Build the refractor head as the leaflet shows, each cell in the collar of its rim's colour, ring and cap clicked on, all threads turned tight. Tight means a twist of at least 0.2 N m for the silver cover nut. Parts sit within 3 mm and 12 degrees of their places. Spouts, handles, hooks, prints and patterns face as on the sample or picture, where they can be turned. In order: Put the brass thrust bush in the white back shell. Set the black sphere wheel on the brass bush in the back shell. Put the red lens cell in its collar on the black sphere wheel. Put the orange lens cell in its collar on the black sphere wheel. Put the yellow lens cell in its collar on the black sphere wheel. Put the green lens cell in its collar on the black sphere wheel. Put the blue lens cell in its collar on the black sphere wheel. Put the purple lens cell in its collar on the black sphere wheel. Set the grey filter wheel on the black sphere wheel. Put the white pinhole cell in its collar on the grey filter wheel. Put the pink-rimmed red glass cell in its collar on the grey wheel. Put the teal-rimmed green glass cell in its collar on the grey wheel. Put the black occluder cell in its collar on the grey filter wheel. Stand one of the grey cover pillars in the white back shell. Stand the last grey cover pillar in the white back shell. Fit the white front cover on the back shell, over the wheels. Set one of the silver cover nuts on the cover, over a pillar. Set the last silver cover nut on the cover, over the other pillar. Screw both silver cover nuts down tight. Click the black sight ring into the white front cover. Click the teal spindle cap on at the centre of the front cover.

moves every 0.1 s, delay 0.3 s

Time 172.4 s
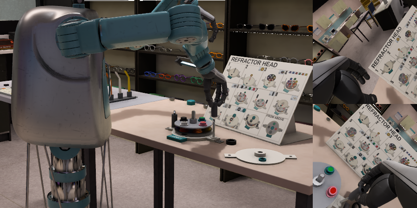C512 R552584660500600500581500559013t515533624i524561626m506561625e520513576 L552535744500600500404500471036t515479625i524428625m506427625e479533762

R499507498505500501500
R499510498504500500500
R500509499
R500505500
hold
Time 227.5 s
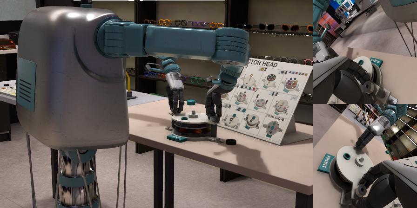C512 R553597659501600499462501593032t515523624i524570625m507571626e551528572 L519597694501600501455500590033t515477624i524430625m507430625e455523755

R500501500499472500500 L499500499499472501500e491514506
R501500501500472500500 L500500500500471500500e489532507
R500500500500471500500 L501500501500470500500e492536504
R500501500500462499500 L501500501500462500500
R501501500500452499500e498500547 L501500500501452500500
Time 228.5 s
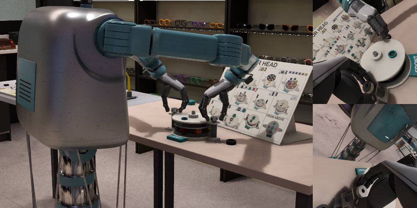C512 R552597659500600501401500486032t515523625i524570625m507570626e550533605 L519597694500600500402500479033t515477624i524430625m507430625e459539750

R500501500500474499500t500503499i500499499m500499499 L500501499501474501500t500496500e519498480
R500501500500491499500t501509497i499497499m500497498 L500500500501492500500t500498499m500502499
R500500500500510500500t501515495i499495498m500494497 L500500500501510500500t500492498i499504499m500504498e498490507
R500500500500527500500t501515495 L500501500500526500500t501486496i498507498m499507497
R499500499500538500500t501515496i499494499m500493498 L499500500500538500500t501485496i498508497m499507497
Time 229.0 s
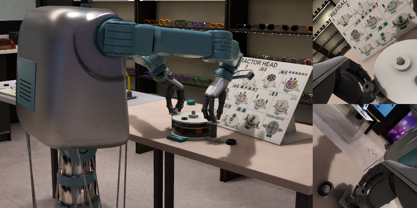C512 R553597659500600501432500427021t515528624i524564625m506565625e547531616 L519597694500600500437500422021t515472624i524436626m507435626e470543739

R499500499500547500500t501513497i499495499e509502468 L499500500500547500500t501485496m500507498
R500500500500553500500 L500500500500553500500i499508498m500507498
R500500500500556500500t502515495i499495498 L499500500500556500500
R500500500500556500500e506498447 L499500500499556501500
R500500500500548501500 L499500500499549500500
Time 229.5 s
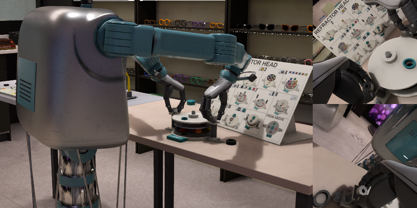C512 R553597659501600500402501480018t515530624i523563625m506564625e551533603 L519597694500600501404500473018t516470624i523437625m506437625e458535752

R500499500501539501500 L499500500499539500500
R500499500501533500500t501512497 L500500500499533500500t500488497i499507498
R500500500500531500500t500508498i500496499m500495498e498492474 L500500500499531500500t500489497m500506498
R500500500500531500500 L501500500500530500500t499490497i499506498
R501500500500531500500 L501500500500530500500t500491497i499505498m500505498e504517497
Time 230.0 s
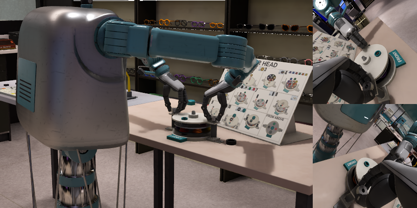C512 R553597659500600500422500562018t516531624i523563625m506564625e552532580 L519597694500600501417499556018t516469624i524437625m506437625e452524757

R501500500500530500500i499496499e497487482 L500500500500531500500t499492498m500504498
R501500500500530500500t501510497 L500500501500531499500t499492498i499504499
R501500500500531500500t501512497i499495499m500494498e498482490 L500500500500532499500t500488497i499507498m500506498
R501500500500532500500t501513496i499494498m499493497 L500500500500532500500t500486496i499508498m500507498
R500500500500533500500t501514496i499493498e498501492 L500500500500533500500t500485496
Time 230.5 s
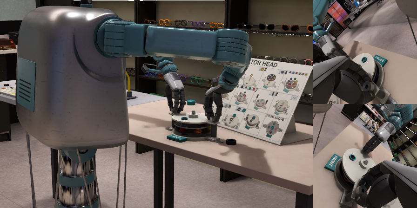C512 R552597659501600499467501594019t515530624i524563625m506564625e550526570 L519597694500600500459500591019t515470624i524437625m506437625e455530755

R500500500500535501500t501514496i498492498m499492497e497521490 L500500500500535500500i499508498m500508497
R501500500500538500500e496533493 L500500499500537500500t500486496
R502500500500541500500 L500500499501540500500t500489497i499506498m500506498
R502500500500548499500 L500500500501547499500t500491498i499505499m500505499
R502500500500552499500 L500500500500552500500t500493498i499503499m500503499e532498461
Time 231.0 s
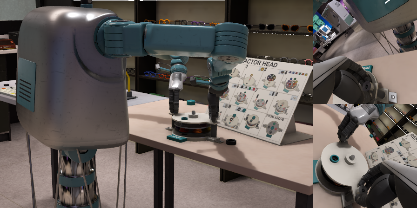C512 R552597659500600499526501596018t515531624i524563625m506564625e549530566 L519597694500600499520501598018t515470624i524437625m506437625e466535746

R502500499500550500500 L500501500501550500500t500495499i499502499
R502500499500544500500t500510498i499495499m500496499 L500500500501544500500t500496499i500501499m500502499
R502500499500534499500t500503500i500499500m500499500 L500500500501534500500t500499500i500501500m500501500
R501500498499523499500t500500499i500501500m500501500 L500501500501523499500t499500500i500499500m500499500e508495486
R501500498499511500500t500500499i500502500m500502500 L500501500501511499500t499500500m500498500
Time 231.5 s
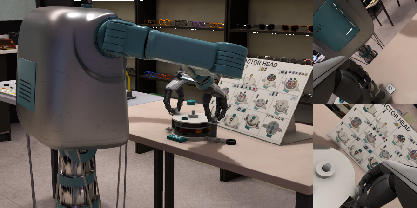C512 R552597660499600500590501543018t516530624i523563625m506563624e550540580 L519597694500600499587501549019t515472624i524437625m506437625e480535727

Rt500500499i500503500m500503500 Lt499501500i500498500m500497500
Rt500499500i500503500m500504500 Lt500502499i500497500m500497500
R500500500500500500500t500498500i500504500m500504500 Lt500505499i500494500m500493500
Rt500497500 Lt500505500m500495500
Lt500502500i500496500
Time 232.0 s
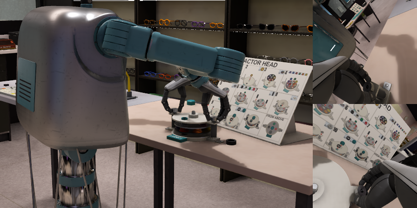C512 R553597659499600500599501516023t516527624i524566625m506565625e550542585 L519597694500600499597500523023t515474625i524436625m506435626e482534724

R500500500500497500500m500501500 L501500500500498500500
R500500500500490500500t499499500i500501500e501494492 L500500500500490500500
R500500500500480500500m501501500 L500500500500480500500
R500500500500468500500 L500500500500468500500
R500500500500458500500 L500500500500458500500e481502530
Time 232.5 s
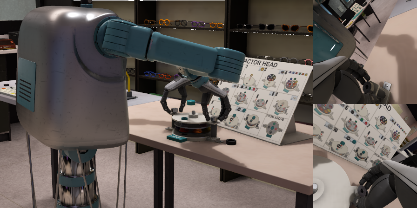C512 R553597659499600500598501519030t516524624i524569625m506569625e550541584 L519597694500600499597500526033t515477624i524430625m506430626e482534725

R499500500500451500500 L500500501500451500500
R499500500500448501500e496481470 L500499501500449500500
R500500500500453501500e498479481 L500499500499453500500
R501499500501459500500 L500499500499458500500
R501500500501462500500 L500500500499462500500e473494525
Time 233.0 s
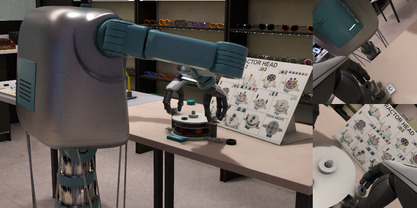C512 R552597659500600499570501572031t515524624i524570625m507570625e549536571 L519598694501600500564499577033t515477624i524430625m506430626e474535736

R501500500501463500500 L499501500499464500500
R501499501500464500500 L500500501499465500500
R500500500500465500500e504499514 L500500501500466500500e482485514
R499500500500467501500 L500500500500467500500e489476509
R499499500501469501500 L500500499500469500500
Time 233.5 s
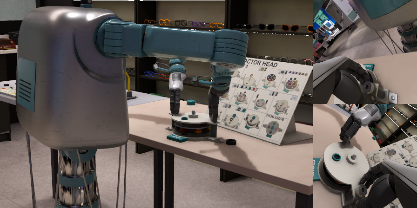C512 R553597659501600499494501600031t515524624i524570625m507570625e549529568 L519597694501600500486500599032t515477624i524430625m506430626e457533753

R499500500501469500500 L500499500499470500500
R500501500500469500500 L499500499499470501500e494492504
R500500500500468500500 L499500499499469501500e491514505
R500500500500467500500 L500500499500467500500e489532505
R500500500500466499500 L501500501500465500500e491539501
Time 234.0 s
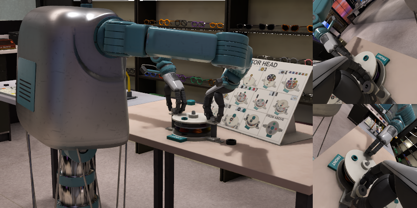C512 R553597659500600500439500579031t515524624i524570625m507570625e551532577 L519597694501600501434500575032t515477624i524430625m506430626e453522757

R500500501500458499500 L501500501500457500500
R500500500500450499500e498500550 L501500501501449500500
R500501500500445500500 L502500500501445499500
R501500500499445499500t500502500i500498500m500498500 L502500500501444499500t500498500i500502500m500503499
R500500500499449499500t500504500i500496500m500496500e491495540 L500500499501448500500t500496500i500504500m500506499e533520468
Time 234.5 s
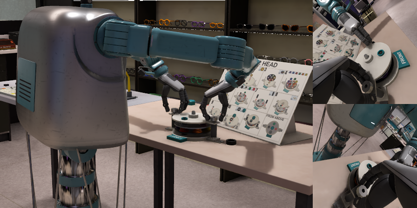C512 R553597659500600501403500522031t515524624i524570625m507570625e552534596 L518598694499600500401499515032t515477624i524430625m506430626e452539755

R500500500500455499500i500496500 L500500499501455500500i500504500m500505500
R500500500500465500500t500504500i500495500m500496500 L500500499501465500500t500496500i500505500m500504500e523508474
R500500500500477500500t500499500i500499500m500499500 L500500499501477501500t500497500i500504500
R501501500500495499500t500503500i500499500 L500500500501496501500t500497500
R500501500500513499500t500509498i499497499m500497499 L499501500500513500500i500501500m500501500e494492510
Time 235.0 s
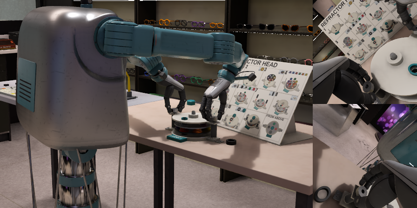C512 R552597659500600501423500437024t515527624i524566625m507566625e548532615 L519597694500600500428500431025t515474624i524433625m506435625e467549740

R500500500500529500500t501517496i499493498m499493498 L500501500500529500500t501492498i499503499m500504499
R500500500500540500500t501511497i499495499m500495499e507502478 L500500500500540500500t501486496i499507498m500507497
R500500499500549500500t501511497m500496499 L500500500500548500500t501485495m500507497
R500500499500554500500t502512497i499495499m500495498 L500500500499553500500t501485495i499508497m500508497e467479531
R500500499500555501500t502513496i499494498m499494497e508501451 L499499500499556500500t500485496i499508498
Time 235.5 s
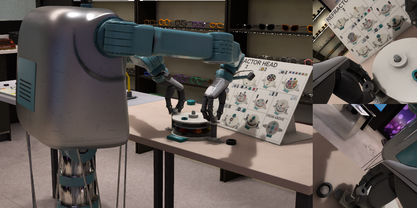C512 R553597659500600501414501450019t515530624i523563625m506564625e549533610 L519598694500600501418500443020t516471624i524436625m506437625e462544746

R500500500500554501500t502514496m499493497 L499499499499555500500
R500499500500548500500 L499499499499548500500t500486496
R500499500501540500500i499493498e499495461 L500499499499540500500
R500499500501536500500 L500499500499535500500
R500499500501534500500 L500499500500534500500t502488496i499507498
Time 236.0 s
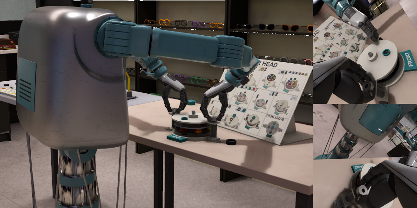C512 R553597659500600499409501542018t515531624i523564625m506564624e552534586 L519598694500600501406499535018t515470624i524437625m507437625e450533758

R500499500500534500500 L501499500500534499500t502488497
R501499500500534500500e498484480 L501499500500534500500t502489497i499506498m499507497e507521494
R501500500500534500500 L500499500500534500500m499506498
R501500500500533500500 L499499500499534500500t500488497
R500500500500532500500 L500499500500533500500
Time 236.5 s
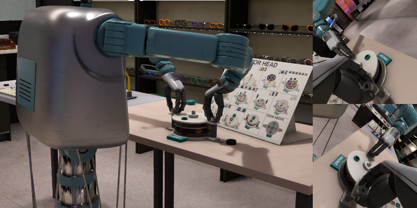C512 R552597659500600499449501586018t515531624i523564625m506564624e551531574 L519598694500600501442500581018t515470624i524437625m507437625e452528757

R500500500500533500500e498501492 L500499499500534500500
R500500500500536500500e496521490 L500499499500536499500
R501500500500539500500e496531494 L500500500500538499500t500489497
R502499499500543500500 L500500500501542500500t500490497i499505498m500505498
R502499500500549499500 L500500500501549500500
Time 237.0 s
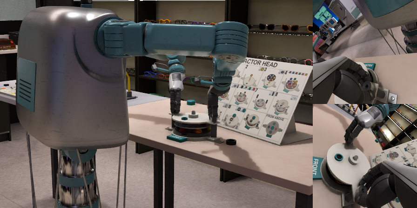C512 R552598659500600499513501599018t516531624i523563625m506564624e549528566 L519598694500600499506501600018t516470624i524437625m506437625e463538748

R502499500500553499500 L500499500501552500500t500491497i499504499e533491461
R502499500500551499500 L500499500501549500500t501488497i499506499m500506498
R502499499500543499500t499508498i499496499m500497499 L500499500501543500500t500492498i499504499m500504499
R502499499500532499500t500502500i500499500m500499500 L500500500501533500500t500499500i500501500m500501500e513494477
R502499499500518500500t500499500i500501500m500501500 L500500500501518499500t500501500i500499500m500499500
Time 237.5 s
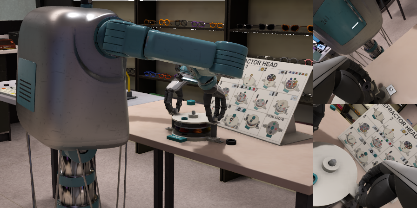C512 R552597659499600499583501555018t516531624i523564625m506563624e550539577 L519597694500600499579501561019t515471624i524437625m506437625e478536730

R501500499499500500500i500502500m500502500 L500500500501499499500t500501500i500498500m500498500
R500500499499482500500t500500499i500503500m500503500 L500500500500482500500t499501500i500498500m500497500
R500500500500467500500t500499499i500503500m500504500 L500500500500467500500t499502500i500497500m500497500
R500500500500457500500t500497499i500504500 L500500501500457500500t499504500i500495500m500494500e480503532
R499501499500449500500m500502500 L500500501500450500500
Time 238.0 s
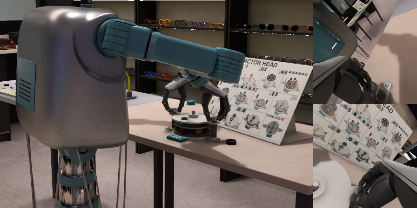C512 R553597659500600500597500522022t516527625i524565625m506564624e550542584 L519597694500600499595500530022t516473624i524436625m506436625e481535725

R499501499500448501500t500498500e496480470 L500500501500448500500t500502500
R500500500500453501500m500502501 L499500500499453500500m501499500
R500499501501458501500t499499501i500501500e500480493 L500500500499459500500e471497528
R500500500501461501500m501502501 L500500500499462500500
R501499500501463500500 L500499500499463500500
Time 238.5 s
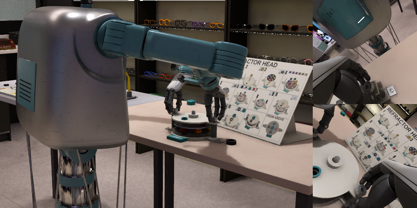C512 R552597659500600498547501588029t516524624i524569625m506568624e549533566 L519597694501600500539499592031t515476624i524430625m506430625e467537744

R501500500500464500500 L499500501499464500500
R500499500500464500500e504502514 L500500501500465500500e482483515
R499500500500465500500 L500500500500465500500
R499499501501465500500 L500500500500466500500e492476507
R499500500501465501500 L499500499499467501500e493486505
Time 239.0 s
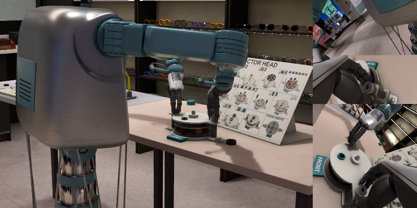C512 R553597659501600499479501598032t515524624i524570625m507570625e550530569 L519597694501600500471500596032t515477624i524430625m507430625e455532755

R500500500500465500500 L499500499499466501500e490508505
R500501500500465500500 L500500499500465500500e488529504
R500500501500463500500 L501500500500463500500e491539499
R500500500500457499500 L501500501500456500500
R500500500500449499500 L501500501500448499500
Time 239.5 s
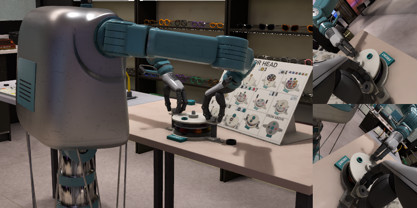C512 R553597659500600500425500566032t515524624i524570625m507570625e552534582 L518598694500600501421499561032t515477624i524430625m507430625e450532758

R500501500500445500500e494498552 L502499500501444499500
R500501500500445500500t500503500i500498500m500497500 L501500500501444500500t500498500i500502500m500503500
R501500500500449499500t500506500i500496500m500495500 L501500500501448500500t500495500i500505500m500505500
R501500499499454499500i500496500m500495500e492494530 L500500499501454500500t500495500m500505500e529517467
R501500500499464499500t500504500i500496500m500496500 L500500499501464500500t500495500i500505500m500504500e525504474
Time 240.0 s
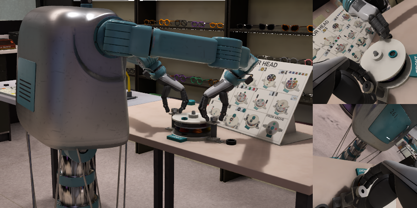C512 R552597659500600501401500484031t515524624i524570625m507570625e550534606 L519597694500600500403500477031t515477624i524430625m507430625e457548749

R500500500500474499500t500502499i501500500m500499499 L500500500501474500500t500498500i499501500e521492483
R500500500500485499500t500507498i500498500m500497499 L500500500501486501500t501492498i499503499m499504498
Rt501512497i499496499m500495498 L500501500500495501500t501486496i499505498m499506497
Rt500509498i499497499m500497499 L500500500t502484495i499507498m499507497
Rt500510497i500497499m499495498 Lt502484495i499508498m500507498
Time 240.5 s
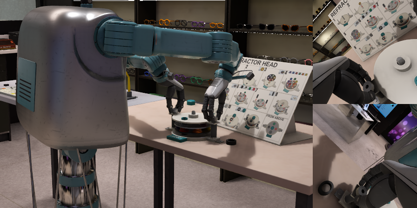C512 R552597659500600501433500426023t515528625i524566625m507565625e547532616 L519597694500600500439500421022t515472625i524435625m507436626e468550738

R500500499500501500500t500512497i500497499m499494498 L500500500501501500500
R500500499500508500500t501514496i500496499m500493498 L500500500501508500500e500486507
R500500499500517500500t501516496i499496499 L500500500500517500500e496478515
R500500499500529500500t501516495i499496499m500493497 L500500500499528500500
R500500499500540500500t502516495m499492497 L500500500499539500500
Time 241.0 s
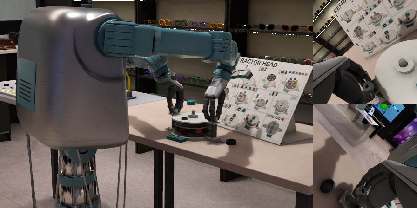C512 R553597659500600500434500425019t515530624i524563624m506564625e547532616 L519597694500600501439500421018t515470624i524437625m506437625e468548738

R500500499500549500500e510504467 L500500500500548500500
R499500500500554500500 L500500500500553500500
R500500500500556500500 L500500499499555500500
R500500500500555500500e505499447 L499500499499555500500t500485496
R500500500501548500500 L499500499499548500500
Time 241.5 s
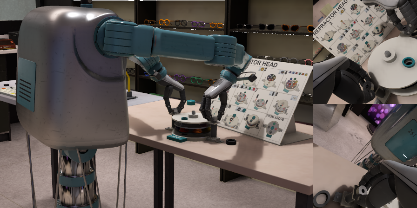C512 R553597659501600500402501482018t515531624i523563625m506564625e551534602 L519597694500600501403500475018t516470624i524437625m506438625e457539753

R500499500501540500500 L500500499499540500500
R500499500501535501500 L500500500499535500500t501487496i499507498
R500500500500534501500e497493472 L500499500500533500500t501488497i499506498m500506498
R501500500500534500500 L500500500500533500500t501490497i499505498m500505498
R501500500500534499500e497485479 L501500499500534500500t501491497m500504498e507519495
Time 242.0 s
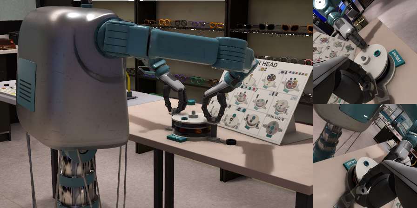C512 R553597659501600500423501564018t516531624i523564625m506564625e551534579 L519598694500600501419500558018t514470624i524437625m506437625e451528758

R501500500500534500500t500514496 L500500499500534500500t501492498i499505499e507528493
R501500500500534500500 L500499500499535500500t501488497i499506499
R501500500500534500500 L500499499499535500500t501485496i499507498m500506498
R500500500500534500500e497502490 L500500499500535499500i499508498
R500500500500536500500e496518491 L500500499500536499500t501484496i499508498m500507498
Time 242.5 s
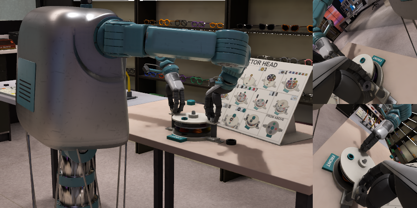C512 R552597659501600499475501597018t516531624i524564625m506564625e550527569 L519598694500600500467500594019t515470624i524436625m506437625e456535754

R501500500500539500500e496529494 L500499499501539500500t501485496
R502500500500542500500 L499499499501542500500t501487496i499506498m500505498
R502500500500548500500 L500500500501548499500t500490498i499504499m500504499
R502499500500553499500 L500500500501552500500t500493498i499503499m500502499e532491461
R502499499500551499500 L500500500501550500500t500495499i500502500
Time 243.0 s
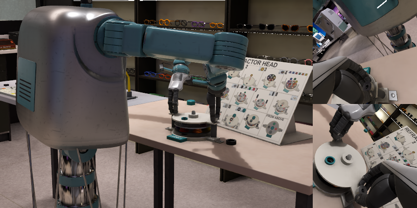C512 R552597659500600499540501592018t516531624i524564625m506564625e548535566 L519597694500600499534501594018t515470624i524437625m506437625e469538742

R502499499500544499500t499509497i499496499m500495498 L500500500501544500500t500496499i500501500m500501500e521491468
R502499499500534499500t500502500i500499500m500499500 L499500500501533500500t500499500i500501500m500501500
R502499499500520500500t500499500i500501500m500501500 L500500500501520500500t499500500i500499500m500499500
R501500499499501500500i500502500m500502500 L500500500501501499500t499500500m500498500
R501500499499483500500t500500499i500503500m500503500 L500500500502484499500t499501500i500497500m500497500
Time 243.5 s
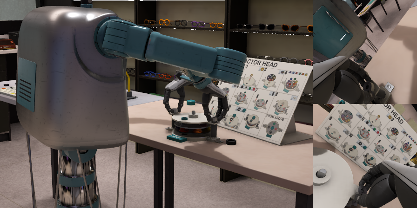C512 R552597660500600500595501530019t516530624i523563625m506563625e550543583 L519597694500600498593501537020t515472625i524437626m506437625e481535725

R500500500500469500500t500499499i500503500m500504500 L500501501501469500500t500502500i500497500m500497500e488501521
R500500500500458500500t500497499i500504500m500505500 L500501501500458500500t501505499i500494500m500494500
R499501499500450500500i500502500 L500500501500450500500t501504499i500496500
R499501499500447501500t500498500m500502500e496481468 L500499501500448500500t501502500e468502539
R499500500500451501500i500501500m500501500e499476481 L500500501500452500500i500499500
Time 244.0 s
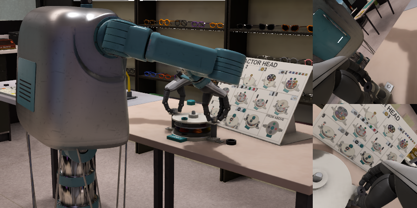C512 R553597659500600499587500549025t516526624i524567625m506567625e549541574 L519597694500600499583500556026t514474625i524434626m506434625e477536732

R500499500501456501500t499499500 L500500501499457500500t500499500
R501499500501460501500t499499500 L500500501499460500500
R501499500501462500500 L500500500500462500500e475492521
R501499501501463500500i500501500 L500500500500463500500
R500500500501463500500m501500500 L500500500500464500500e482482514
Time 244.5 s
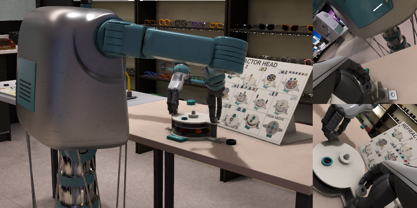C512 R552598659500600498519502598031t516524624i524569625m506570625e549531565 L519597694500600500511500599032t515477625i524430626m506430625e461536750

R499500500500465500500 L500500500500466500500
R499500500500466500500e504505521 L500499500499467500500e492476507
R499500501500466500500 L499500500499467500500e493485505
R500500501500466500500 L499500499499467500500e491506505
R500500500500466500500 L499500499499466500500e489528504
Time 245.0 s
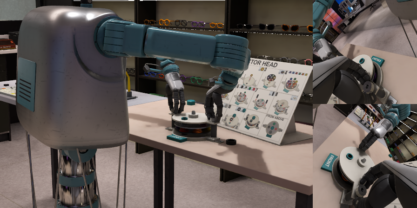C512 R553597659501600499455501589032t515523624i524570625m507570625e550533573 L519598694500600501447499585032t515476624i524430626m506430625e453526756

R500500500500465500500 L500500500500464500500e491539500
R500500500500458500500 L502500501501457500500
R500501500500450500500 L502500501500449500500
R501501500500446500500e495498553 L502500500500445499500
R501500500500445499500m500499500 L501500500501444499500t500498500i500503500m500502500
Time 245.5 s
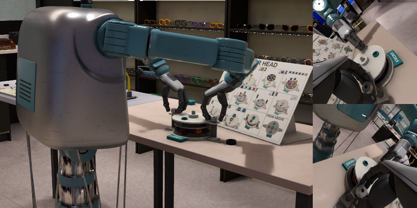C512 R553597659500600500410500544032t515523624i524570625m507570625e552535590 L518598694500600501407499537032t515476624i524430626m506430625e450538757

R500499500500448499500t500503500i500497500m500495500 L500500500501448500500t500495500i500506500m500505500
R500500500500453499500 L500500499501453500500i500506500m500505500
R501501500500462499500i500497500m500495500e493493522 L500501499501463501500t500496500m500505500e525506473
R501500500499473499500t500503500i500497500 L500501499501474501500i500502499m500502499e521491483
R500500500499492499500i500497500 L500500500501492500500t501492498i499505498m500504498e512482496
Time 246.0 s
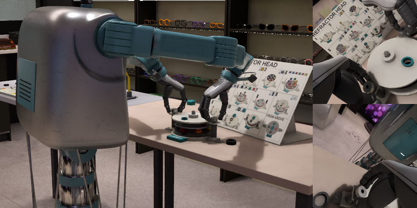C512 R552597659499600501413500451029t515524624i524569625m507567625e548535612 L519597694500600500417500445026t515474624i524434626m506433625e463551743

R500501500500510499500t500503501i500497501m499500500 L500500500500509500500t501486496i499508498m500506497
R500500500500527500500t499500500i500501500m500499499 L500500500500526501500t501485495i498508498m500506497e488484520
R500500500500538500500t500504499i500499500m500496499 L500500500500538500500t501485496i499509498m500507498
R500500500500547500500t501506498i500499499 L500499500500547500500
R500500499500553500500t501507498i500498499m500495498e510503458 L500499500500553500500
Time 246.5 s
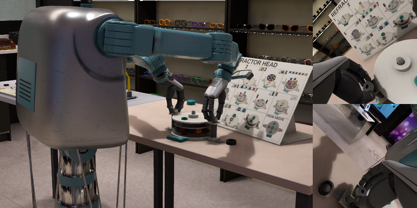C512 R553597659500600500424501436022t515527624i524565626m506565625e548533613 L519598694500600500429500430018t516470624i524437625m506436624e466544742

R501500499500555500500t501508498i499498499m499495498 L500500500499556500500
R501500499501555500500t501509498i499497499m499494498 L499500500499556500500t500487496i498507498m500505498
R500500499501549500500t502510497i499496499m499493497e502498451 L499500500499549500500t500490497i498506498m500504499
R500499499501541501500t502511497i499495499m500492497 L500500500499541500500t500492498i499505499m500503499
R500499500500537501500m500491497 L500500500499536500500t501493498
